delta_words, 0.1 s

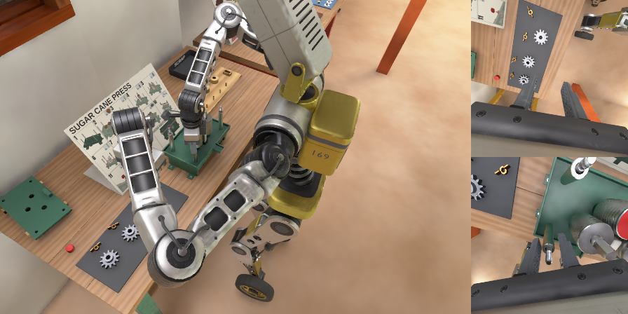R -106 820 680, -1 100 0, -5 0 100, 30. L -198 668 437, 0 100 0, 92 0 -40, 42. Base. Camera 975, 4 79 61, 100 -5 0

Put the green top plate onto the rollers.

R up 7 tipaway 0 L right 0 B500500500
